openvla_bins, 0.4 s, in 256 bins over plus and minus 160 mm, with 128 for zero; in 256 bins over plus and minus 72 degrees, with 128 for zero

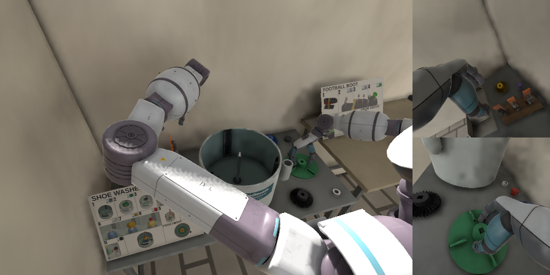R 538 134 1299, 11 91 40, -97 2 23, 58, tips 22 19 153, 33 97 154, 9 98 154. L -152 -61 990, 2 75 66, 97 -18 18, 62, tips 22 -16 154, 34 -99 155, 9 -99 155. Base. Camera 1021, -3 -74 -67

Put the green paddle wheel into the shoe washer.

128 128 128 128 128 128 101 128 132 128 128 123 128 128 123 128 128 128 128 128 128 128 133 128 128 128 128 128 128 128 128 128 128 128 128
